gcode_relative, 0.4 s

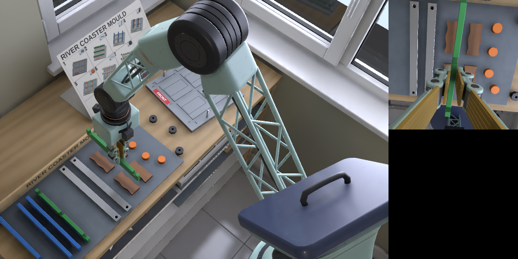R 683 56 938, 0 2 -100, -5 -100 -2, 11. Camera 72 567 2289, 30 -47 -83, -76 -65 9

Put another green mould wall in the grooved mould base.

G91 G1 X5.3 Y-95.5 Z-0.6 A0.1 B0.0 C-1.2 S0.0
